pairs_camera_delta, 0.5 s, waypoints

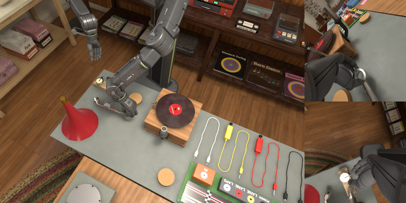R -339 -245 1094, -1 98 18, -3 -18 98, 19, tips 12 23 105, 18 55 106, 3 55 105, -10 55 102, -23 57 92. L -128 65 1029, -18 46 87, -91 -42 3, 25, tips 12 -20 104, 19 -57 105, 4 -57 104, -8 -33 49, -18 -34 43. Base. Camera 989, 3 -52 -85

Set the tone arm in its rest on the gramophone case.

R: position x=+0 y=+0 z=+0 rotation rx=+0.1 ry=+0.0 rz=+0.0 thumb thumb_x=+0 thumb_y=+0 thumb_z=+0 index index_x=+0 index_y=+0 index_z=+0 ring ring_x=+0 ring_y=+0 ring_z=+0 little little_x=+0 little_y=+0 little_z=+0 | L: position x=+28 y=-12 z=-87 rotation rx=+3.0 ry=+1.3 rz=+17.0 grip=-15 thumb thumb_x=+5 thumb_y=-38 thumb_z=-18 index index_x=-2 index_y=+17 index_z=-6 middle middle_x=+0 middle_y=+17 middle_z=-7 ring ring_x=-1 ring_y=-2 ring_z=-2 little little_x=+0 little_y=-1 little_z=-1 | base forward=+0 left=+0 turn_left=+0.0
